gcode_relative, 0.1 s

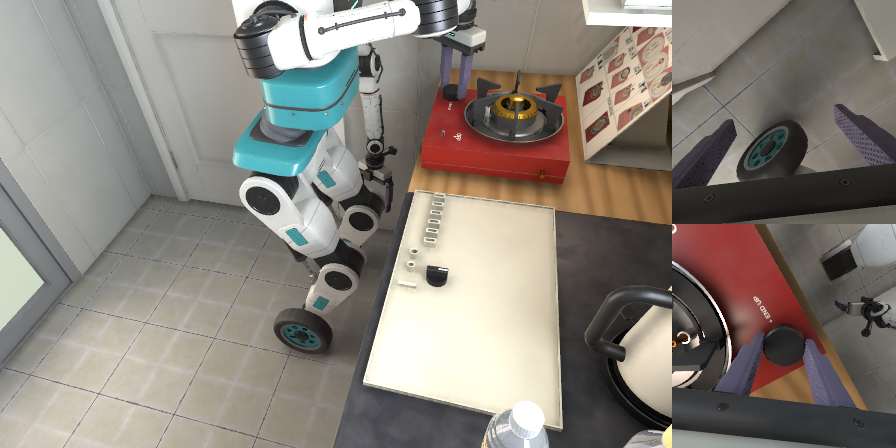R 369 149 876, 0 0 -100, -78 63 0, 51. L 100 319 288, -2 -6 -100, 88 -48 1, 128. Base. Camera 463 -1016 1512, -27 67 -69, 95 30 -8

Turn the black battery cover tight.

T1 G91 G1 X0.0 Y0.0 Z0.0 A0.0 B0.0 C-10.5 S40.7
